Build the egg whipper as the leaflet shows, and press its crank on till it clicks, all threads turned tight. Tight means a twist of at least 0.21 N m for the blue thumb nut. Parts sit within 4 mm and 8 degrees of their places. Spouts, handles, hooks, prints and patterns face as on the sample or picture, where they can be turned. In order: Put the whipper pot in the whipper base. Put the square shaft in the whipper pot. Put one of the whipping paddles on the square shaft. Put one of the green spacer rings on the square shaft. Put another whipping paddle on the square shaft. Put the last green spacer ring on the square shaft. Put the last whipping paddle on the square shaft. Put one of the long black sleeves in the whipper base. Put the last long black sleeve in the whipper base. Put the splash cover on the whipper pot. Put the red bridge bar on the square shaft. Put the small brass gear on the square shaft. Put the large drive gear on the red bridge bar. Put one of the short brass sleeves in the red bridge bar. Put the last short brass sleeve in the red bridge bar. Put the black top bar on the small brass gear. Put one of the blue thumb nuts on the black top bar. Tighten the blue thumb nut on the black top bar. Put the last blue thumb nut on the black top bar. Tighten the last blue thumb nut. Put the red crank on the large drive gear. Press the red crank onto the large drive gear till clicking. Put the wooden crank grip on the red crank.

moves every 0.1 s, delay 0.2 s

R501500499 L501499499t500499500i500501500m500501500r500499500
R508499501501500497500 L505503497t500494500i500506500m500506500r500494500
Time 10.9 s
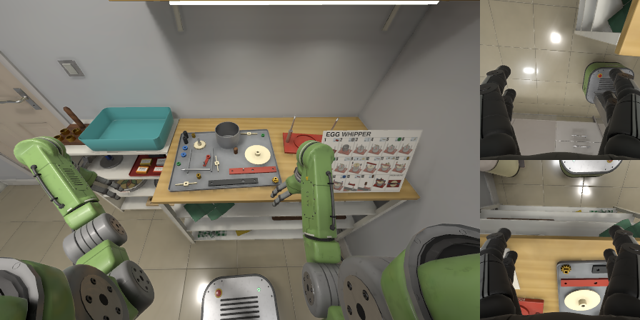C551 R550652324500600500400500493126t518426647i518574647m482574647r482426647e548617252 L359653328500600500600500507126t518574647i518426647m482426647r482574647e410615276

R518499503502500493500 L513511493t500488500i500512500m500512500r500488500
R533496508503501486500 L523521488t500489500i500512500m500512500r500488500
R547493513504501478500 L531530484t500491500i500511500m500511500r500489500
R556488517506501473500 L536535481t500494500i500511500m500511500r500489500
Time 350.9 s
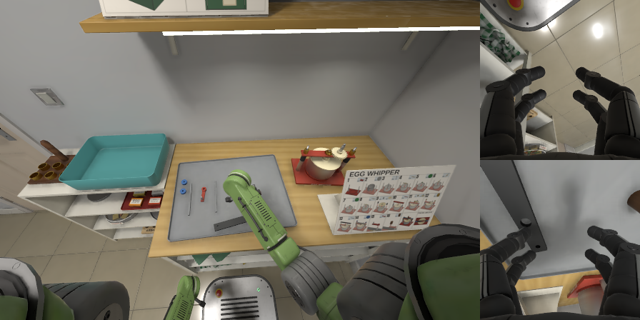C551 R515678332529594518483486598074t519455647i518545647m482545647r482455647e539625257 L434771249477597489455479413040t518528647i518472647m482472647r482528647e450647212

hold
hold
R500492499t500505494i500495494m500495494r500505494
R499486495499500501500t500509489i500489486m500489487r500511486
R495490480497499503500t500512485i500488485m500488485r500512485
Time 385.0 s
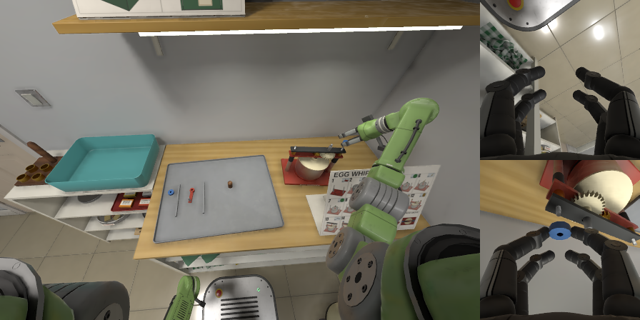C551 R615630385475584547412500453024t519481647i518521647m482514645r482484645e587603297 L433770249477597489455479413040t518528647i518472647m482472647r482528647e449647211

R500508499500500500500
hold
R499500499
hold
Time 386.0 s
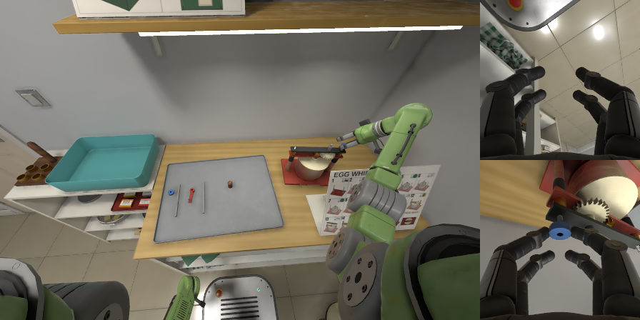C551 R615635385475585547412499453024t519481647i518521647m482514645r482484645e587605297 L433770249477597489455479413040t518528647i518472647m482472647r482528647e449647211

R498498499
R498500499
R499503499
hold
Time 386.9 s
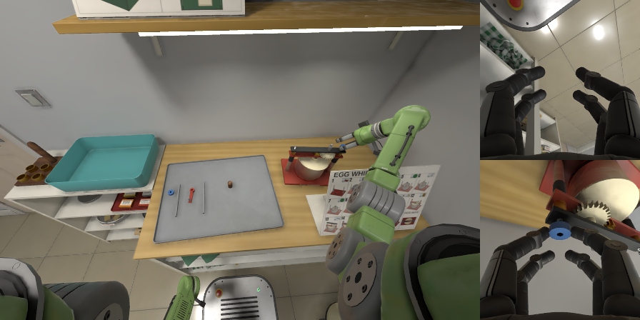C551 R615636385475585547412500453024t519481647i518521647m482514645r482484645e586606296 L433770249477597489455479413040t518528647i518472647m482472647r482528647e449647211

R499496499
R498498499
R498501499500500499500t500503499i500496499m500501500r500499500
Rt500501500i500499500r500499500
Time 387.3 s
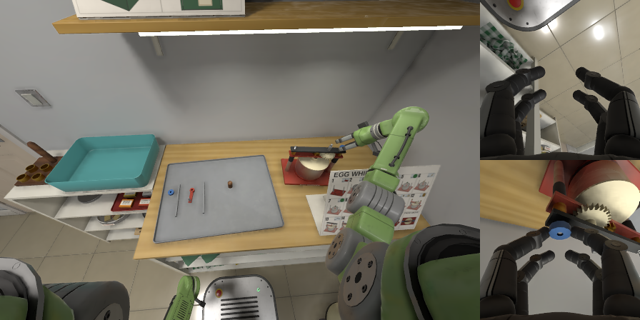C551 R615637385475585547412499453024t519481647i518521647m482514645r482484645e586606296 L433770249477597489455479413040t518528647i518472647m482472647r482528647e449647211

Rt500499500i500501500
R499500499t500499500i500502500m500501500r500499500
Rt500498500i500503500m500502500r500498500
Rt500498500i500503500m500503500r500497500
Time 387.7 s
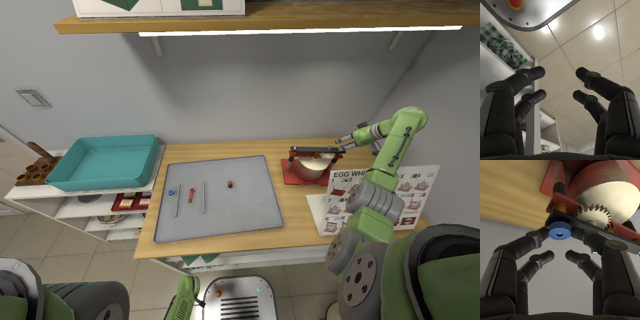C551 R615637385476585547412500453026t519479647i518521647m482515645r482483645e586606297 L433770249477597489455479413040t518528647i518472647m482472647r482528647e449647212

Rt500494500i500506500m500507501r500494501
Rt500496499i500503500m500508501r500494501
Rm500507501r500494501
hold
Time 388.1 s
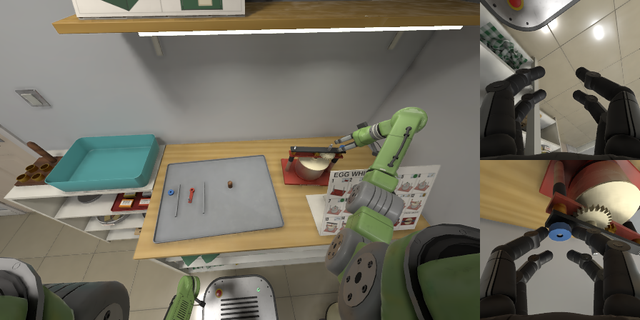C551 R615638385475585547412500453035t519475647i518526647m482520646r482479646e586606296 L433770249477597489455479413040t518528647i518472647m482472647r482528647e449647211

hold
Rm500502500
R499498499r500499500
R499493499495500497500
R499489498490500494500
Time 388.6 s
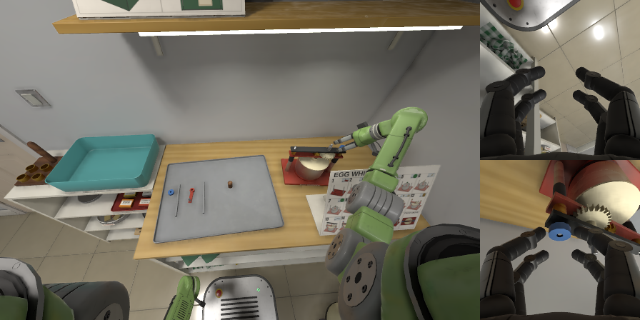C551 R615638385475585547412500453037t519474646i518527647m482525646r482475646e586606296 L433770249477597489455479413040t518528647i518472647m482472647r482528647e449647211

R499491498487500493500
R499498498486500493500
R500501498486500493500
R499501498486500492500
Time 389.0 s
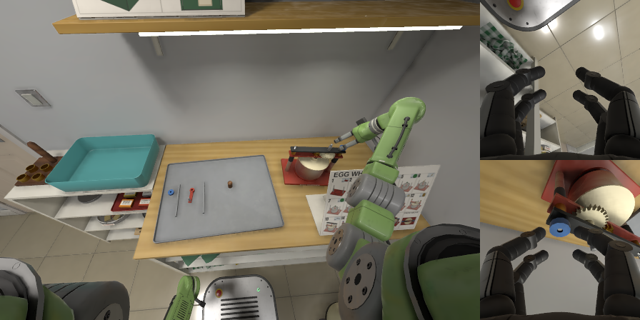C551 R615635384482592534412500453037t519474646i518527647m482526646r482474646e585599302 L433770249477597489455479413040t518528647i518472647m482472647r482528647e449647211

R499500497486500492500
R499501496486500493500t500503500i500497500m500498500r500502500
R500506497486500493500t500505500i500495500m500496500r500504500
R500511497487500493500i500495500
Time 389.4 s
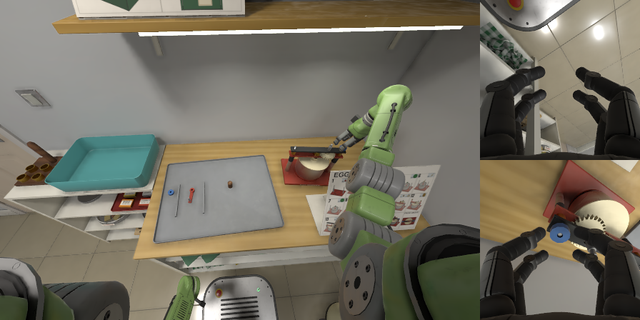C551 R616636383492599515412500453037t519474646i518526647m482526646r482474646e583591309 L433770249477597489455479413040t518528647i518472647m482472647r482528647e449647211

R499508498492500495500t500505500i500495500m500496500r500504500
Rt500504500i500495500m500496500r500504500
Rm500496500r500504500
Ri500496499
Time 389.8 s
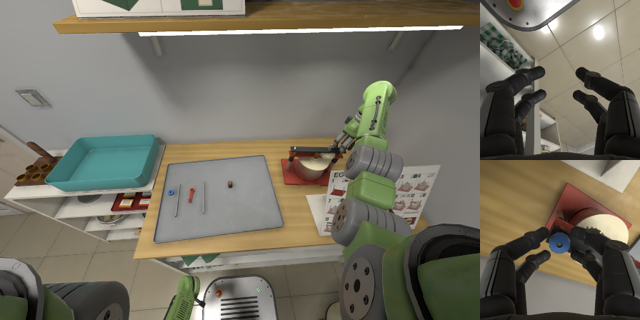C551 R617640382500600500412499453025t519480646i518521647m482522646r482479646e582587313 L433770249477597489455479413040t518528647i518472647m482472647r482528647e449647211

Rt500506498i500491497m500492498r500508498
Rt500501500i500498500m500499500r500501500
R499499499500489500500t500499501i500502501m500500501
R499499499500468500500t500497501
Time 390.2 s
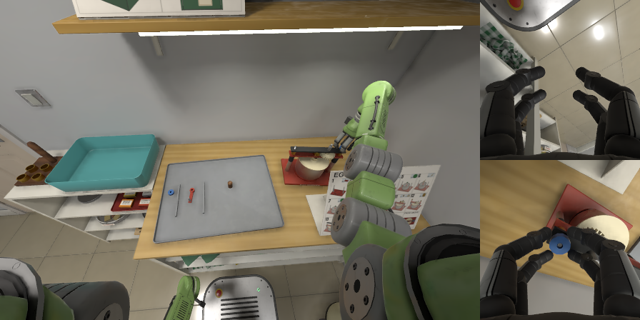C551 R617640382500600500412500453014t519485646i518514645m482516645r482484645e582588314 L433770249477597489455479413040t518528647i518472647m482472647r482528647e449647211

R499499499500452500500r500498501
R499499498500446500500
R499499498501446500500
R499499499501446500500
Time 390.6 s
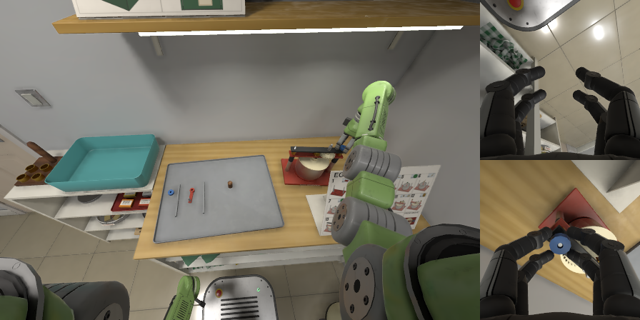C551 R617640382500600500444499417019t519482647i518517647m482518647r482482646e582590314 L433770249477597489455479413040t518528647i518472647m482472647r482528647e449647211

R499499499500458500500t500505500i500495500m500494500r500505500
R498498499500478500500
Rt500505500i500494500m500494500r500505500
Rt500502500i500497499m500497499r500503499
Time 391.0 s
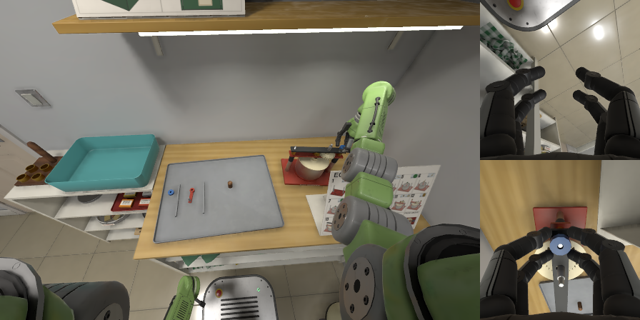C551 R617640382500600500506500400016t519484647i518516647m482516647r482484647e582591314 L433770249477597489455479413040t518528647i518472647m482472647r482528647e449647211

Rt500505498i500491497m500492497r500508497
R499499499t500508497i500486495m500487495r500513495
Rt500506498i500490496m500491497r500508497
Rr500506498
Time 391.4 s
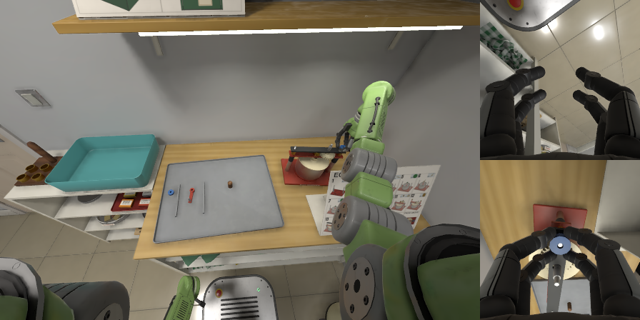C551 R616640382500600500508500400006t519489646i518511646m482509646r482490645e582592314 L433770249477597489455479413040t518528647i518472647m482472647r482528647e449647211

R499498499500513500500t500504499i500493497m500493497r500506498
R499498499500537500500i500492497e500499499
R499498499500554499500t500503499i500495498m500495498r500504499
R499498499500560499500t500501500i500497499m500497499r500502500
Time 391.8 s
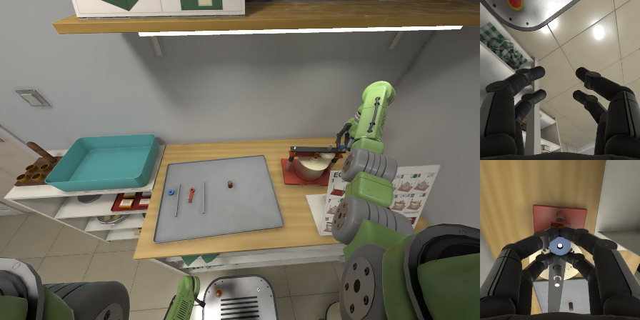C551 R617640382499600500495500400000t519492645i518508645m482508645r482493645e582591314 L433770249477597489455479413040t518528647i518472647m482472647r482528647e449647211

R499498499500561500500m500498499
R499499499500562500500i500498499r500502500
R499499499500562500500t499500500m500499500r500501500
R498499499500562500500i500499500m500499500r500499500e499492498
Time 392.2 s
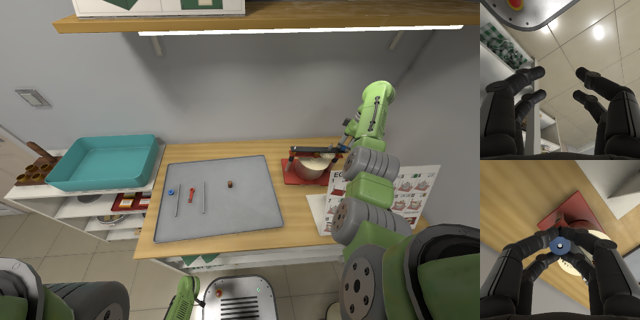C551 R617640382500600500421500438001t519492646i518508646m482508646r482493645e582588314 L433770249477597489455479413040t518528647i518472647m482472647r482528647e449647211

R498499499500561500500i500499500
R499499499500561500500m500499500
R499499499500561500500t500499500i500500499m500501500e500495500
R499499499500562500500i500501500e500498500
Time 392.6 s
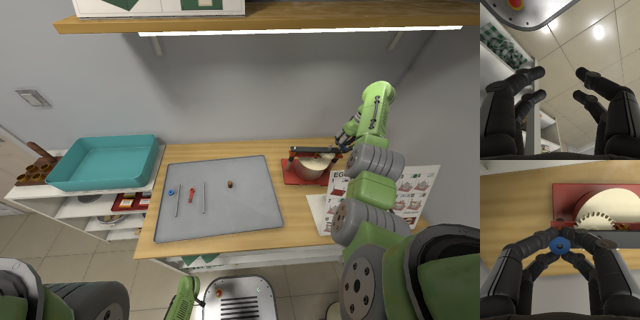C551 R616640382500600500402500522002t518491646i518509646m482508646r482492645e582584313 L433771249477597489455479413040t518528647i518472647m482472647r482528647e449647211

R499499499500562500500e500501501
R499499499500561500500r500499500e500499501
R499499499500561500500e500500501
R498499499500562500500e500500501
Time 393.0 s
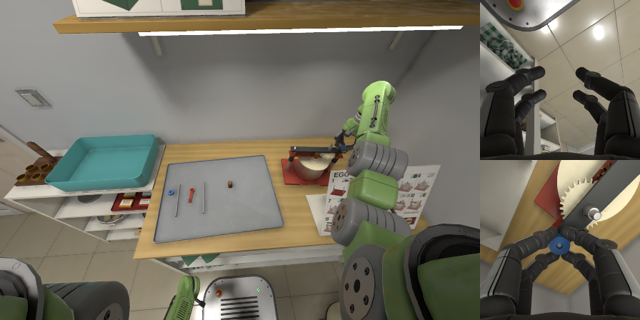C551 R617640382500600500455500589003t519490646i518509646m482509646r482491645e582584313 L433770249477597489455479413040t518528647i518472647m482472647r482528647e449647211

R498499499500561500500t500501500i500499500m500499500r500501500e500499500
R498499499500561500500t500502499i500498499m500497499r500502499e500500500
R498499499500562500500e500502500
R498499499500562500500m500498500r500502500e500501500
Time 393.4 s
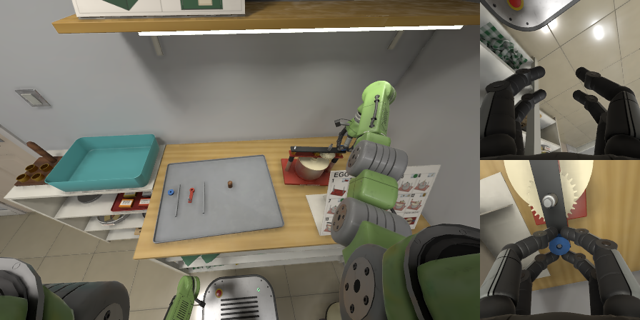C551 R616640382500600500539500592002t519490646i518509646m482509646r482491645e582584313 L433770249477597489455479413040t518528647i518472647m482472647r482528647e449647211

R498499499500562500500i500499500m500499500r500501501e500500500
R498499499500562499500m500498499r500502500e500499500
R498499499500561499500t500501500r500501500e500501500
R499499499500561500500m500499499e500500500
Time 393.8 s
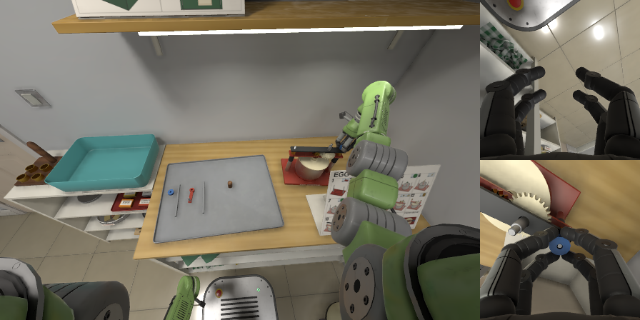C551 R616640382500600500596500528002t519491646i518509646m482509646r482492646e582584313 L433770249477597489455479413040t518528647i518472647m482472647r482528647e449647211

R499499499501561500500t500500501i500499499r500499500e500500500
R499499499501562500500m500499500e500497500
R499499499500549500500t500499500e500498500
R499499499500525500500i500499500m500499500
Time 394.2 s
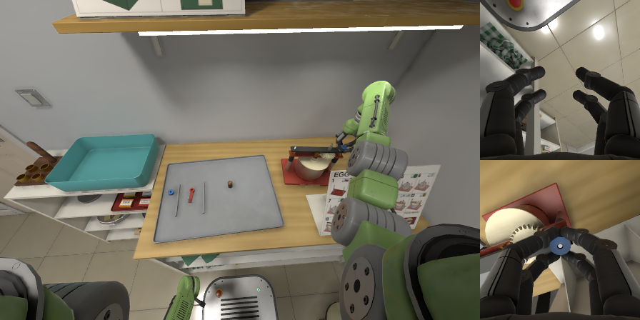C551 R617640382500600500583500444002t519491646i518509646m482510646r482492646e582584313 L433770249477597489455479413040t518528647i518472647m482472647r482528647e449647211

hold
Ri500500501
Rr500499501
Rt500499500i500501500m500501500r500498501
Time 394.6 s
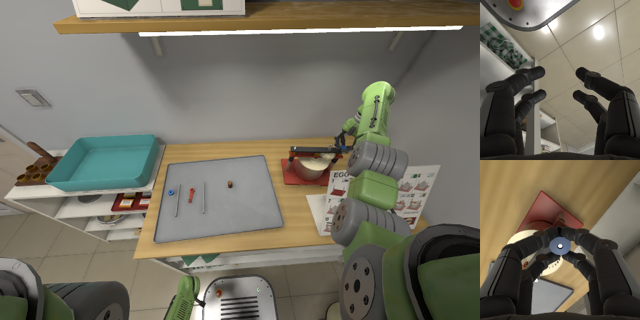C551 R617640382500600500560500420003t519490646i518510646m482510646r482492645e582584313 L433771249477597489455479413040t518528647i518472647m482472647r482528647e449647211

Rt500496500i500504500m500504500r500495501
Rt500493501i500507500m500507501r500492501
Rt500493500i500508500m500508500r500491500
Rt500495500i500507500r500492500
Ri500504500m500503500r500496500
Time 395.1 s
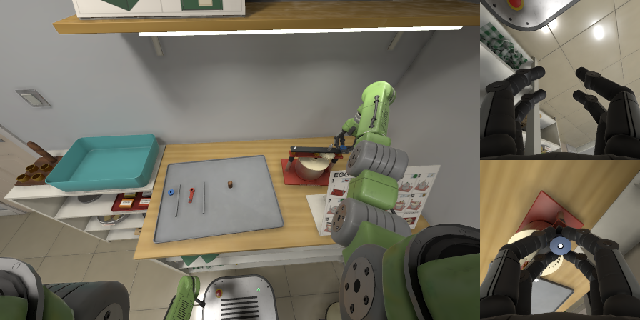C551 R617640382500600500560500420012t519485646i518513646m482514647r482487646e582584313 L433771249477597489455479413040t518528647i518472647m482472647r482528647e449647211

hold
hold
hold
hold
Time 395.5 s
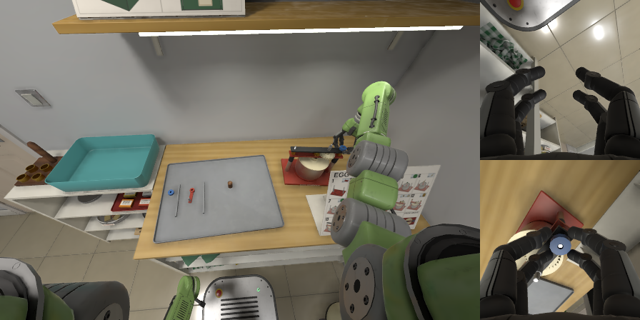C551 R617640382500600500560500420021t519482646i518518646m482518647r482482646e582584313 L433771249477597489455479413040t518528647i518472647m482472647r482528647e449647211

R498499499500487500500
R498499499500464500500
R499498499500447500500
R499498499500441500500
R499499498500439500500e500513502 Le500500501
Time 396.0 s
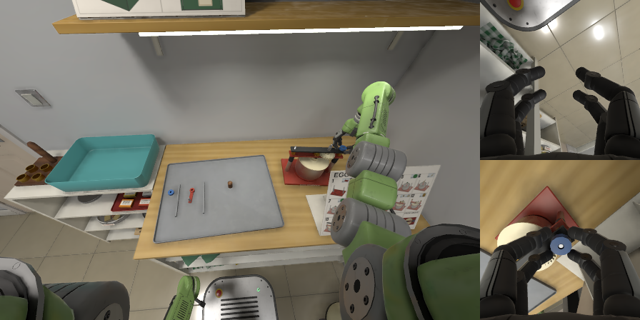C551 R616640382500600500588500452021t519482646i518519646m482518647r482482646e582585313 L433771249477597489455479413040t518528647i518472647m482472647r482528647e449647211

R498499498500439500500
R499499499500440500500
R499499499500440500500i500499500
R499499498500439500500
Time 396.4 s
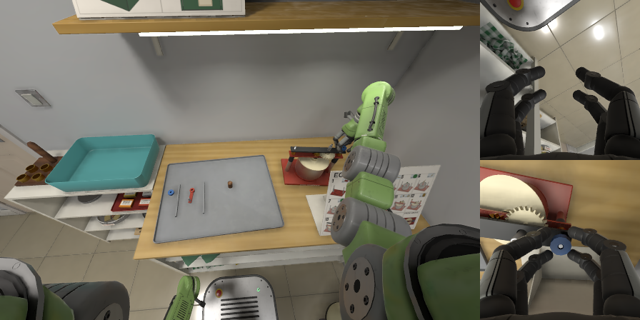C551 R616640382500600500593500537021t519482646i518519646m482518647r482482646e582590314 L433771249477597489455479413040t518528647i518472647m482472647r482528647e449647211

R499499499500439500500
R499499499500439500500
R499499499500440500500e501508502 Le500499500
R499498498500440500500
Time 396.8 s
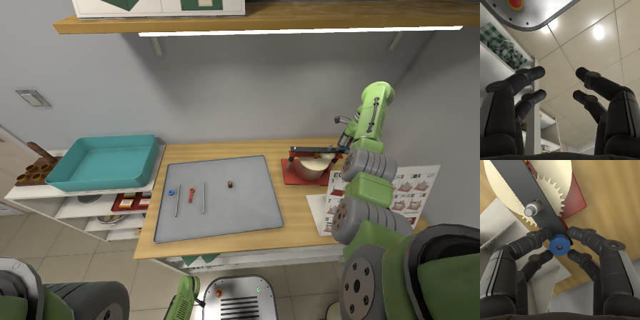C551 R616640382500600500532500595020t519482646i518518646m482518647r482482646e582592314 L433771249477597489455479413040t518528647i518472647m482472647r482528647e449647211

R499498498500440500500
R499499499500439500500
R499499499500439500500
R499499498500439500500
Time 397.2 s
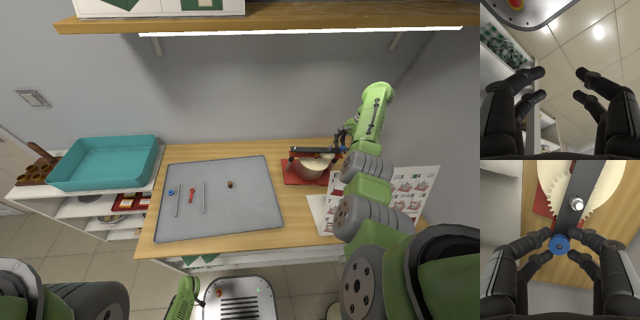C551 R616640382500600500448500586020t519482646i518518646m482518647r482482646e582595314 L433771249477597489455479413040t518528647i518472647m482472647r482528647e449647211

R499499498500439500500
R499498499500439500500
R498498499500440500500
R498499499500440500500
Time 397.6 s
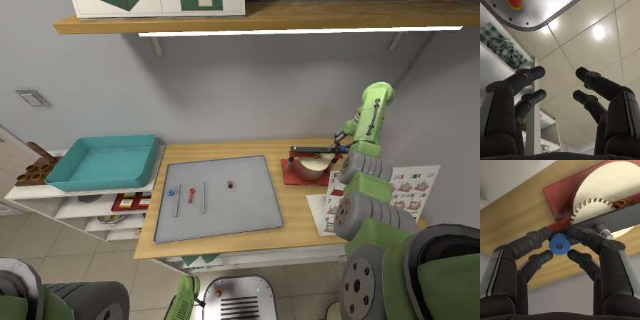C551 R617640382500600500401500515020t519482646i518518646m482518647r482482646e583596315 L433771249477597489455479413040t518528647i518472647m482472647r482528647e449647211

R499499499500439500500
R499499498500439500500
R499498498500439500500
R499499498500439500500
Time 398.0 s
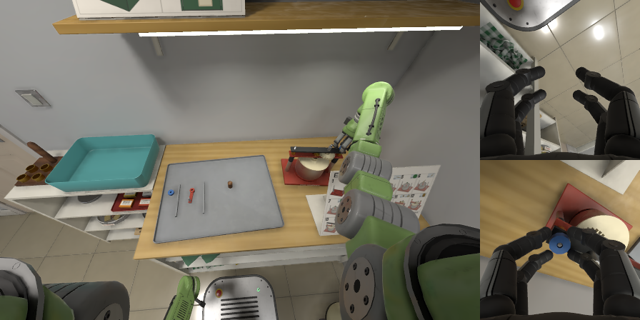C551 R616640382500600500425500434020t519482646i518518646m482518647r482482646e583596315 L433771249477597489455479413040t518528647i518472647m482472647r482528647e449647211

R499498499501440500500
R498499499501453500500t500504500i500496500m500495500r500505500
R499498499500476500500
R499499499500493499500t500504500i500496500m500495500
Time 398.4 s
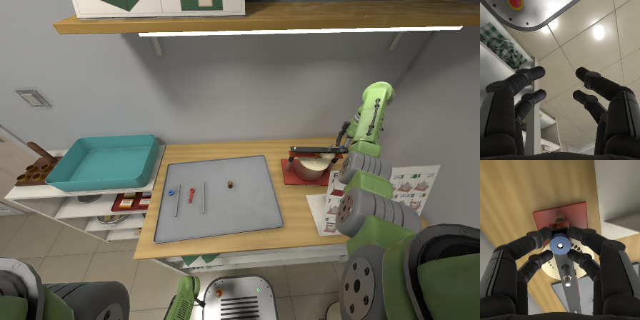C551 R616640382499600500495500400019t519482646i518517646m482518647r482482646e583597315 L433771249477597489455479413040t518528647i518472647m482472647r482528647e449647211

Rt500504500i500496500m500496500r500505500
R498499498500500500500t500501500i500497499m500497499r500503499
Rt500505498i500492497m500492497r500508497
Rt500507497i500488495m500488495r500511495
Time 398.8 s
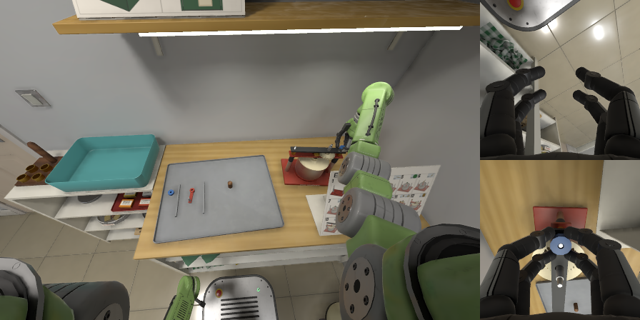C551 R616640382500600500502500400010t519487646i518513646m482512647r482488646e583597315 L433771249477597489455479413040t518528647i518472647m482472647r482528647e449647211

R499499499t500504499i500493498m500494498r500506498
Ri500496499r500502500
Rt500502500i500495499m500496499r500503500
R499499499500513500500t499503499i500493497m500494498r500505498
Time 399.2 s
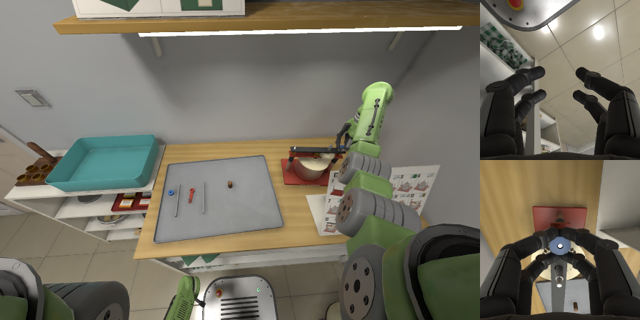C551 R616640382500600500502500400003t519491645i518509645m482508645r482492645e583596315 L433771249477597489455479413040t518528647i518472647m482472647r482528647e449647212

R499499499500537500500t499504499r500506498
R499499499501554500500i500492497m500493497
R498499499501560500500t500504498r500506498
R498499499500562500500t500504498e500501501 Le499500500
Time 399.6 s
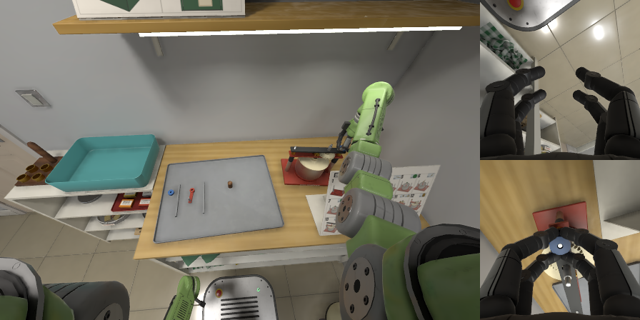C551 R617641382500600500459500409001t518491645i518508645m482507645r482494644e583596315 L433771249477597489455479413040t518528647i518472647m482472647r482528647e449647212

R498499499499562500500t500503499i500495498m500495498r500503499
R498499499500561500500t500502500i500497499m500498499r500501500
R498499499500561500500t500501500i500498500m500499500
R499499499500562500500t500501500i500499500r500499500
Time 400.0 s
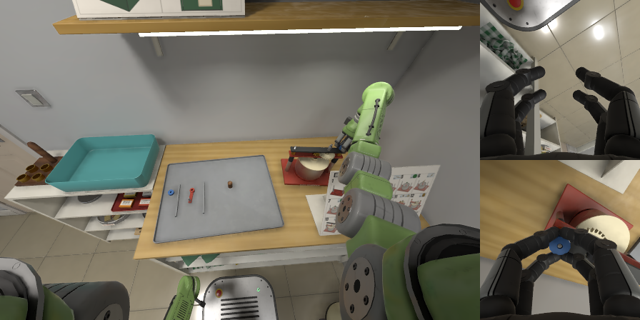C551 R616641382500600500404500473000t519491646i518507645m482507645r482494645e583596315 L433771249477597489455479413040t518528647i518472647m482472647r482528647e449647211

R499499499500562500500t500501500i500500501m500501500
R498499499500561500500r500499500
R498499499500561500500t499500500i500501500e500498499
R499499499500562500500m500501501r500499501
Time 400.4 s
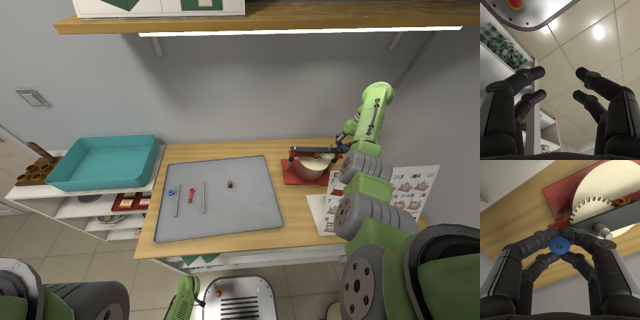C551 R616640382500600500418500558001t519490646i518508646m482508645r482492645e582595315 L433771249477597489455479413040t518528647i518472647m482472647r482528647e449647211

R499499499500562500500
R498499498500561500500e500497499
R498499499500561500500m500501500
R498500499500561500500
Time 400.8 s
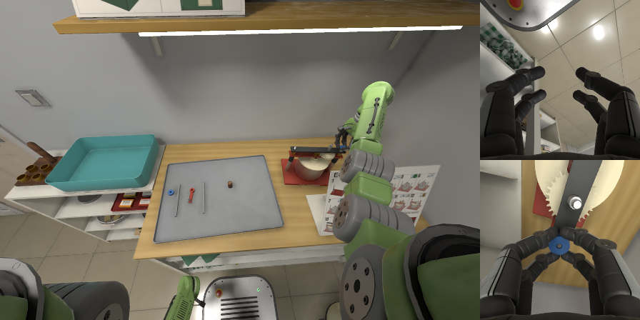C551 R616640382500600500492500600002t518490646i518508646m482509646r482492646e582593314 L433771249477597489455479413040t518528647i518472647m482472647r482528647e449647211

R498500499500562500500i500501500e499495498
R498499499501562500500
R498499499500562500500
R498500499500561500500e499494499
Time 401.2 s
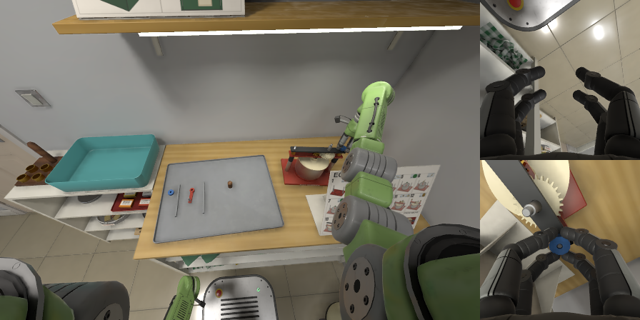C551 R616641382500600500572500569003t518490646i518509646m482509646r482492646e582591314 L433771249477597489455479413040t518528647i518472647m482472647r482528647e449647212

R498500500500561500500
R498499500500561500500t500499500
R498499499500561500500e499493499
R499500499501561499500
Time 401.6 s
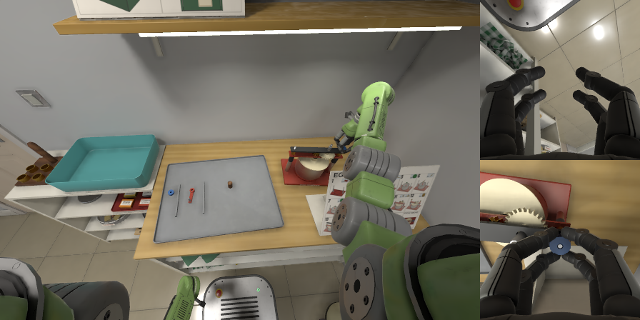C551 R616641382499600499599501489003t518491646i518509646m482510646r482493645e582587314 L433771249477597489455479413040t518528647i518472647m482472647r482528647e449647212

R499500499500562499500
R498499499500549500500t500501500i500499500m500498500r500499500
R499499499500525500500t500502499i500497499m500496499r500501499
Rt500503499r500502499
